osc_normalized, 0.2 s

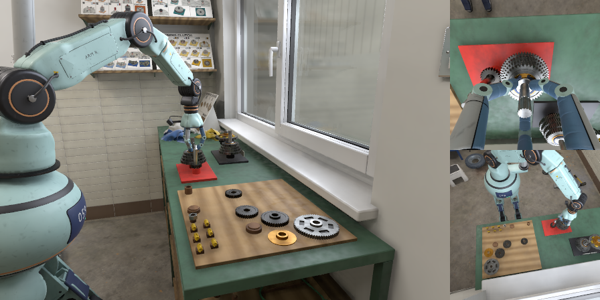R 429 438 101, 0 1 -100, 54 84 1, 22, tips 0 -22 146, 15 8 144, -16 9 145. Base. Camera 257 -753 403, 25 93 -26, 97 -26 -2

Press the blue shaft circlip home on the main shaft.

[-0.002, 0.001, 0.031, 0.000, 0.000, 0.000, 0.49, 0.000, -0.006, 0.000, 0.015, 0.009, 0.002, -0.009, 0.003, 0.000, 0.000, 0.000, 0.000]
